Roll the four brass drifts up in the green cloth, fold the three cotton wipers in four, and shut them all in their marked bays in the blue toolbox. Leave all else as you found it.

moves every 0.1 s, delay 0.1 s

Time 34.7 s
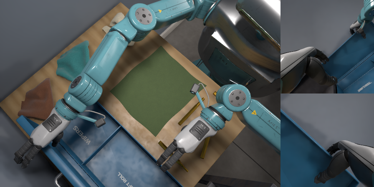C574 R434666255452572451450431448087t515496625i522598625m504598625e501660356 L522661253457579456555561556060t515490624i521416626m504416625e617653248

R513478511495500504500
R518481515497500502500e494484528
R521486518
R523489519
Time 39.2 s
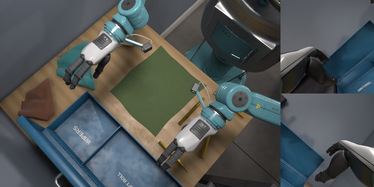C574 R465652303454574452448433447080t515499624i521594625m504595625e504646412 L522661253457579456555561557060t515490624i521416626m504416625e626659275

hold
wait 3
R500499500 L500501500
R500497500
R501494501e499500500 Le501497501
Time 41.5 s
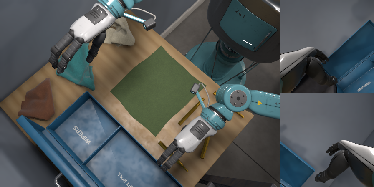C574 R465623304454574452448433447080t515499624i521594625m504595625e511622410 L522662253457579456555561556060t515490624i521416626m504416625e630644281

R499478500e506481498 L500500500e501490505
R500477499e506480498 Le501488506
R500479500e506480498 Le501488506
R500480500e506480499 Le500488506
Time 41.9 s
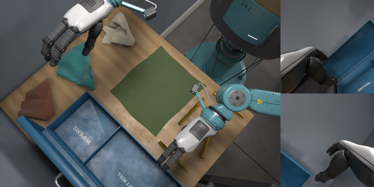C574 R465613304454574452448433447080t515499624i521594625m504595625e514614409 L522662253457579456555561557060t515490624i521416626m504416625e630639283

R500481499e506481499 Le500489506
R500482499e505481499 L500500500e500489506
R500483500e505483499 Le500490505
R499484500e504485499 Le500492505
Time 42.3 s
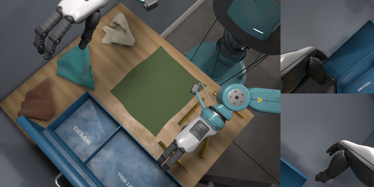C574 R465605303454574452448433447080t515499624i521594625m504595625e516606408 L522662253457579456555561556060t515490624i521416626m504416625e630634286

R499487499e503488498 L500500500e500493504
R500487499e503488499 Le500493504
R500490500e503491499
R499491500e502492499 Le500495502
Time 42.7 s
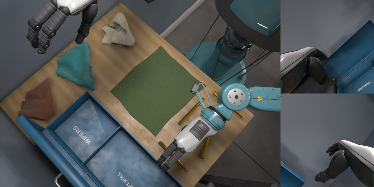C574 R465600303454574452448433447080t515499624i521594625m504595625e518601407 L522662253457579456555561557060t515490624i521416626m504416625e630632288

R499494500e502494499
R500495500 L500498500
R500497500
hold
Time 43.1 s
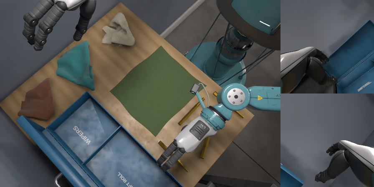C574 R465598303454574452448433447080t515499624i521594625m504595625e518600407 L522662253457579456555561557060t515490624i521416626m504416625e630631288

hold
hold
L502506501502500498500t500498500i500501500m500501500
L505514502505501496500t500491500i500505500m500503500
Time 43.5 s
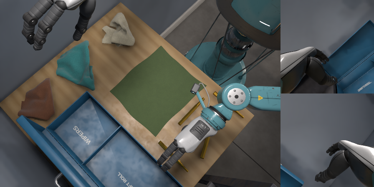C574 R465597303454574452448433447080t515499624i521594625m504595625e518600407 L523662253458580457556560557060t515490624i521416626m504416625e630631288

L508524503507501493500t500495500m500505500
L510530504509501491500t500495500i500505500m500505500e502502500
L510534504509501491500t500496500i500505500m500505500e501503500
L509534504509501491500i500505500m500505500e500505501
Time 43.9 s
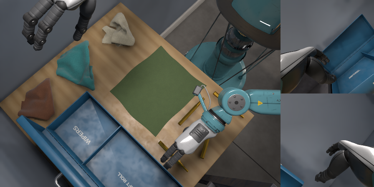C574 R465597303453574452448433447080t515499624i521594625m504595625e518599407 L527674255467588467563547562047t515484624i521422626m504421625e631632288

L509536503509501491500i500505500m500505500e498508501
L507535502508501492500t500497500i500506500m500505500e497508503
L506537503508501492500t500496500m500505500
L505536503507501493500t500496500m500504500
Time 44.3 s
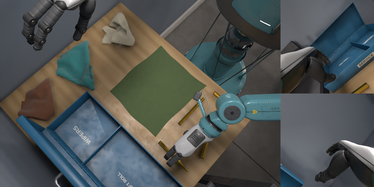C574 R465597303453574452448433447080t515499624i521594625m504595625e518599407 L530690257478595479569530566037t515480624i521429626m504427625e629636289

L504536501506501494500t500498500i500503500m500501500
L503536501506500494500t501491498i500507498m500503499
L502537501505500494500t500499500i500501500m500501500
L501537501504500495500i500498500
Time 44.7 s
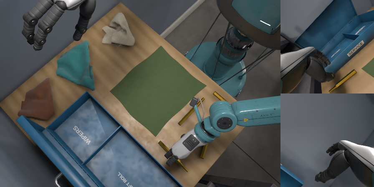C574 R465597303453574452448433447080t515499624i521594625m504595625e518599407 L532706258487598488571518568027t516474623i521434625m504430625e625643293

L501533500504500496500t499503501i500496501
L501528499503500497500
L500521499502500498500
L500516500
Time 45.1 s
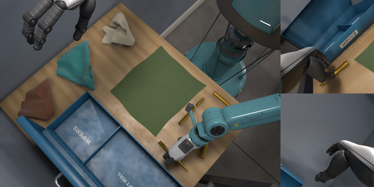C574 R465597303453574452448433447080t515499624i521594625m504595625e518599407 L533719258492599492572511569032t515477624i521430625m504430625e620650299

L500508500
hold
L499500500500500500500
hold
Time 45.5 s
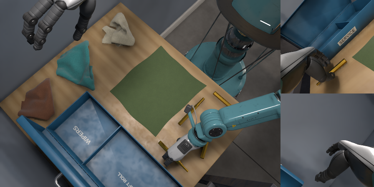C574 R465597303453574452448433447080t515499624i521594625m504595625e518599407 L533721258492599493572511569032t515477624i521430626m504430625e619652300

hold
hold
hold
Le502505500
Le503510501
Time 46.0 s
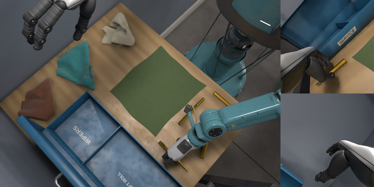C574 R465597303454574452448433447080t515499624i521594625m504595625e518599407 L532721258492599493572511568032t515477624i521430626m504430625e619652300

Le503511502
Le502510503
Le502510504
L500500500e501510504
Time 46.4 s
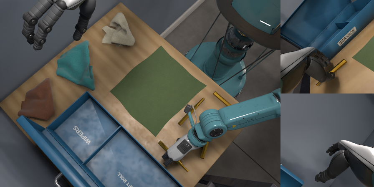C574 R465597303453574452448433447080t515499624i521594625m504595625e518599407 L532721258492599493572511569032t515477624i521430626m504430625e620657301

L500501500e499509504
L499503499501500499500e495504507
L499505498e491499508
R500500500 L499505499501500499500e489498507
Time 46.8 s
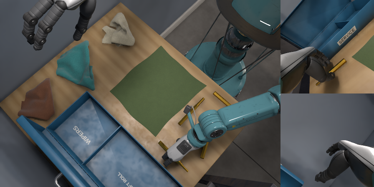C574 R465597303454574452448433447080t515499624i521594625m504595625e518599407 L532722257493600494572509569032t515477624i521430626m504430625e618659304

L499505499501500498500e489496509
L500506500e490497509
L500505500e493499506
L500504500e495499505
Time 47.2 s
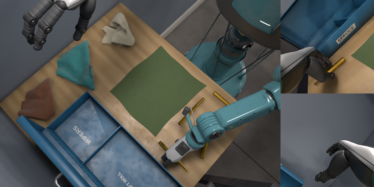C574 R465597303453574452448433447080t515499624i521594625m504595625e518599407 L532724257495600495572507569032t515477624i521430626m504430625e615658307

L500505500e495499505
L499504500
L500503500
L501503500
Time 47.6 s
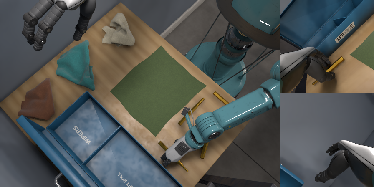C574 R465597303454574452448433447080t515499624i521594625m504595625e518599407 L532726257495600495572507569032t515477624i521430626m504430625e613657309

L501503500
L500500500
hold
hold
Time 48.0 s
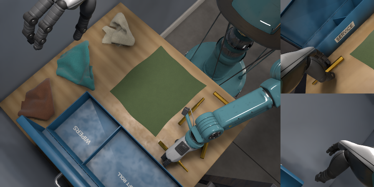C574 R465597303454574452448433447080t515499624i521594625m504595625e518599407 L532726257495600495572507569032t515476624i521430626m504430625e613657309

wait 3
Lt500498500i500502500m500501500
Lt500494500i500505500m500505500
L499500499i500506500
Lt500495500i500506500m500505500
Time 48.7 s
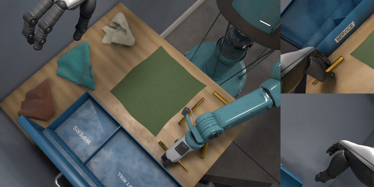C574 R465597303453574452448433447080t515499624i521594625m504595625e518599407 L532726257495600495572507569024t515472624i521434626m504434625e612657310

Lt500499500i500501500m500501500
Lt501493498i500505498m500502499
Lt500500499i500501500m500501500
Lt500497499i500503499
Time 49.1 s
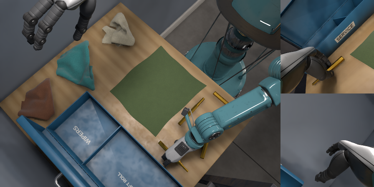C574 R465597303453574452448433447080t515499624i521594625m504595625e518599407 L532726257495600495572507569016t516468623i521439625m504436625e611657311

Lt501491497i500506498m500503499
Lt502481494i500512496m500506498
Lt502480493i499512496m500507497
Lt501483494i499513496
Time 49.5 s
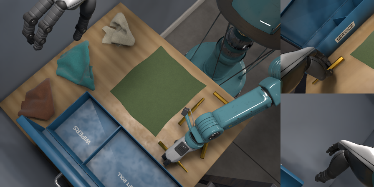C574 R465597303453574452448433447080t515499624i521594625m504595625e518599407 L532726257495600495572507569010t516464623i521440624m504439624e611657311

L500501500
Lt502483494i500514495m500505498
Lt502482494
Li499514495m500505499
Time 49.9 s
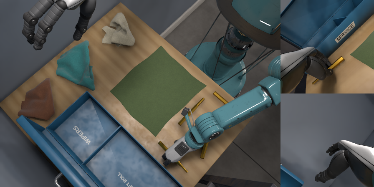C574 R465597303453574452448433447080t515499624i521594625m504595625e518599407 L532726257495600495572507569009t515464623i522441625m504440624e611656311

hold
hold
hold
L500498500
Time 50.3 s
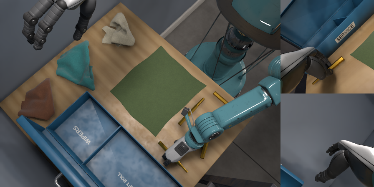C574 R465597303453574452448433447080t515499624i521594625m504595625e518599407 L532726257495600495572507569009t515464623i520441625m504440624e611656311

L501495501
L501490502501500500500t502482493i500515494m500506497
L503489503t501492497i500506498m500503499
L501486505t501497499m500500501
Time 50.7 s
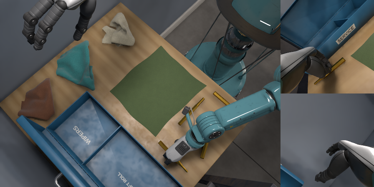C574 R465597303454574452448433447080t515499624i521594625m504595625e518599407 L532722258495600495572507569000t515455620i521446623m504445622e617658305

L501486506t500509504i500496502m500497503
L500489506t500505504i501499502m500500503
Lt500503503i501500502m500502502
Lt500498501i500503501m500504500
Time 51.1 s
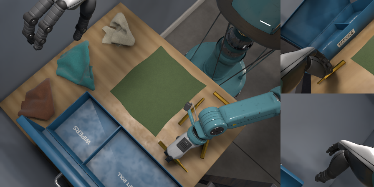C574 R465597303454574452448433447080t515499624i521594625m504595625e518599407 L533718260495600495572507569002t515461624i521444625m504444626e621658301

L500500500t500496500i500505500m500505500
Lt501491497i499506497m500503498
Lt501488496i499508497m500504498
L500502499499501501500t501494497i500503498m500499499
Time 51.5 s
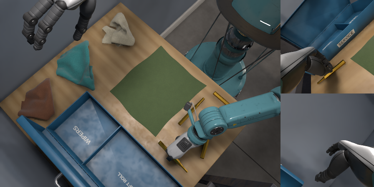C574 R465597303453574452448433447080t515499624i521594625m504595625e518599407 L533718260495600495572507569000t515457624i521448625m504449624e621658301

L500504497498501502500t501500499i500500499m500498500
L500505496t500510501i500492500m500491501
L500506495t500506501i500497500m500496501
L499506496t500510501i500492501m500492501
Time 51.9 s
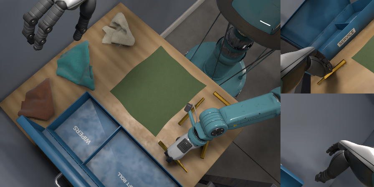C574 R465597303453574452448433447080t515499624i521594625m504595625e518599407 L532720258493600494573509568005t515462624i521443625m504443625e620658302

L499507497t500512500i500490500m500490500
L499508497t500513500i500488500m500488500
L499508498
L499507499
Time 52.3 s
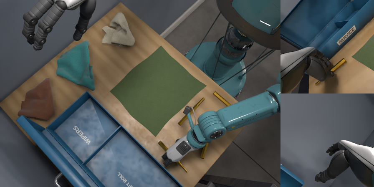C574 R465597303453574452448433447080t515499624i521594625m504595625e518599407 L532723257493600494573509568028t515475624i521432625m504431625e617658305

L499507500
L500507500
L500505500
L500503500
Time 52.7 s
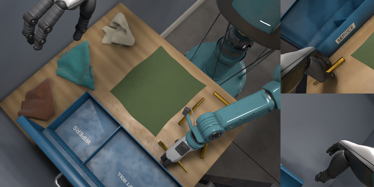C574 R465597303453574452448433447080t515499624i521594625m504595625e518599407 L532726257493600494573509568031t515476624i521430625m504430625e615658308

hold
hold
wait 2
L500501499
L500502499
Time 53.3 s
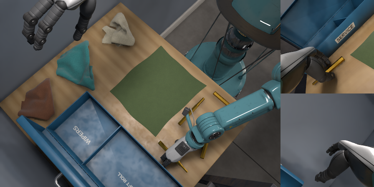C574 R465597303453574452448433447080t515499624i521594625m504595625e518599407 L532726257493600494573509568031t515476624i521430625m504430625e614658308

L499502500
L500503500
Lt501500500
hold
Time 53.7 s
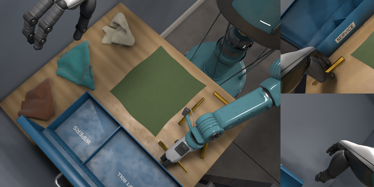C574 R465597303453574452448433447080t515499624i521594625m504595625e518599407 L532726257493600494573509568031t514477624i521430625m504430625e612657310

hold
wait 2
L500500500t502499501
hold
hold
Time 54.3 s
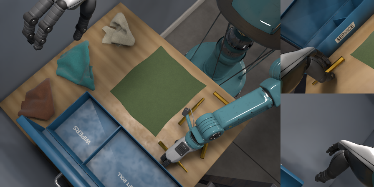C574 R465597303454574452448433447080t515499624i521594625m504595625e518599407 L532726257493600494573509568031t515476625i521430625m504430625e613658309

hold
hold
L500501500t500500499
L500500500
R500504500 Lt500501499e507506492
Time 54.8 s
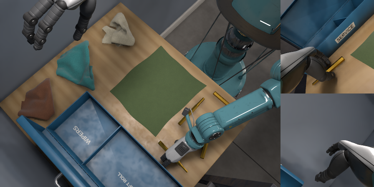C574 R465597303453574452448433447080t515499624i521594625m504595625e518599407 L532726257493600494573509568031t516476624i521430625m504430625e613658309

R499509499e497510499 L500499500e513511485
R499513499e496516499 Le515515482
R499516499e495518500 Le514516481
R500517500e494519501 Le512516482
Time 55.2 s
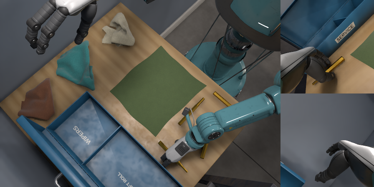C574 R465603303454574452448433447080t515499624i521594625m504595625e517605407 L532726257493600494573509568032t516477624i521430625m504430625e619664302

R500515501e494519501 Le510515485
R501513500e495517501 L499500500e507512488
R500510501e496513500 Le504509492
Re498506501 L500501500
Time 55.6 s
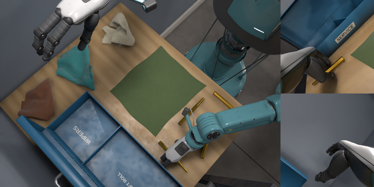C574 R465608303453574452448433447080t515499624i521594625m504595625e514612407 L531726257493600494573509568032t516477624i521430625m504430625e622669297

R501501501
hold
R500501500
hold
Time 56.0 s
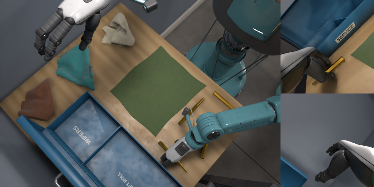C574 R465608303453574452448433447080t515499624i521594625m504595625e514612407 L532726257493600494573509568032t516477624i521430625m504430625e622669297

L500500500
L500500499501500499500
L499500499503500496500
L498500499505500495500
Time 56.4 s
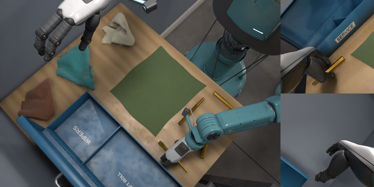C574 R465608303453574452448433447080t515499624i521594625m504595625e514612407 L532726257496600496573506568032t516477624i521430625m504430625e620668298

L498500499505500495500
L499501499504500496500m500498500
Lm500497500
Lm500496500
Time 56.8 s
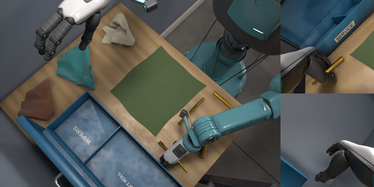C574 R465608303453574452448433447080t515499624i521594625m504595625e514612407 L531726257501600501573499569030t516477624i521430625m504433625e615665301

Lm500495500
L500501499m500494501
hold
L500501499m500494501
L500502499
hold
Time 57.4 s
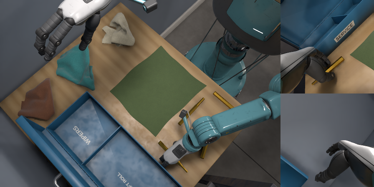C574 R465608303453574452448433447080t515499624i521594625m504595625e514612407 L532727257500600501573499569031t516477624i521430625m504431625e615666301

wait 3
Lt500498500i500503500m500501500
Lt500496500i500504500m500504500
Li500504500m500505500
Lt499497500i500505500m500505500
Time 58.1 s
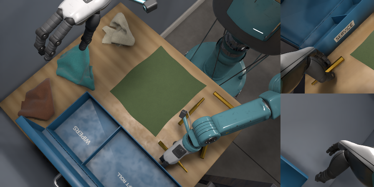C574 R465608303453574452448433447080t515499624i521594625m504595625e514612407 L531727257500600501573499568027t516474624i521433625m504433625e615665301

Lt499497500i500505500m500504500
Lm500503500
Lt500497501
Lt500499501m500501500
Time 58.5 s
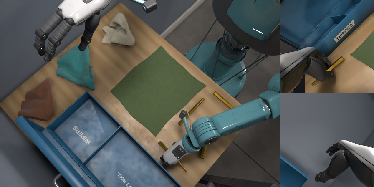C574 R465608303453574452448433447080t515499624i521594625m504595625e514612407 L531727257501600501573499568019t515471624i521437625m504437625e615665301

Lt501496499i500504499m500502499
L500502500t501489497i500508498m500504499
Lt500496500i500503500m500503500
Lt500502501i500498501m500504501
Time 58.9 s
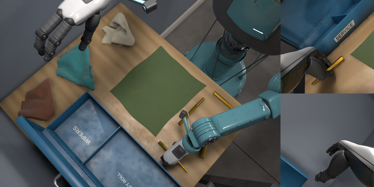C574 R465608303453574452448433447080t515499624i521594625m504595625e514612407 L531727256501600501573499568013t515467624i521440625m504439625e614665301

Lt500498500i500501500m500500499
Lt501489497i499505498m500501499
Lt502482494i499510496m500503498
Lm500504498
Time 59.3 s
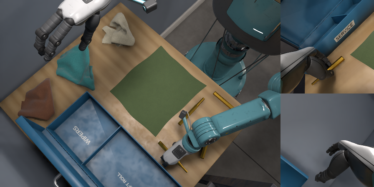C574 R465608303453574452448433447080t515499624i521594625m504595625e514612407 L531727257501600501573499568012t515467624i521440625m504440625e614665301

Lt502483494i500512496m500507498
hold
hold
L500501501t501484494
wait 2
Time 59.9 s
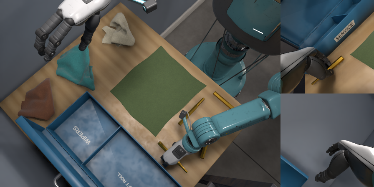C574 R465608303453574452448433447080t515499624i521594625m504595625e514612407 L531727256501600501573499568011t516466624i522441625m504441625e614665301

L500499500
hold
L501497501
L501495501
